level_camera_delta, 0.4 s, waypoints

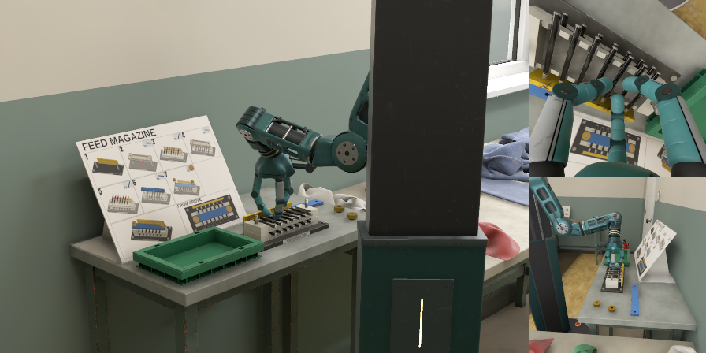R 21 638 1995, -1 100 1, -70 0 -71, 16, tips 0 -16 152, 14 8 152, -14 8 152. Base. Camera 707, 0 27 96, 100 0 0

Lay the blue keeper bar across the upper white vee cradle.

R501468500505500505501t500500500i501500500m500501500 B500500500
